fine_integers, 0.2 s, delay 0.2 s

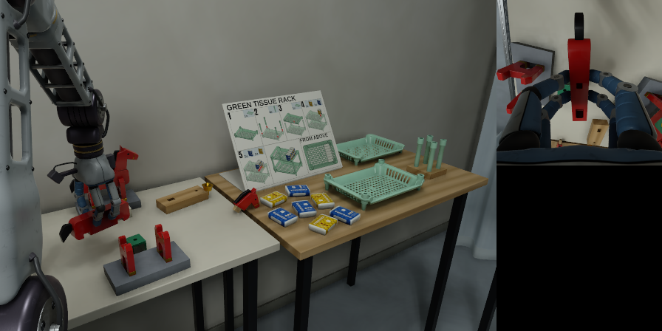R 732 162 114, 1 1 -100, 45 89 1, 20, tips 18 -17 146, 18 19 146, -18 18 146, -18 -18 145. Camera 62 -359 554, 90 23 -38, 24 -97 0
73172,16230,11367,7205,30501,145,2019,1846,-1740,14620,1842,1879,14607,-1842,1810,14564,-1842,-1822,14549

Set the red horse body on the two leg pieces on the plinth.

70914,6427,15631,10481,29575,45,521,1844,-149,13948,1842,-451,13633,-1842,-392,13679,-1842,275,13671
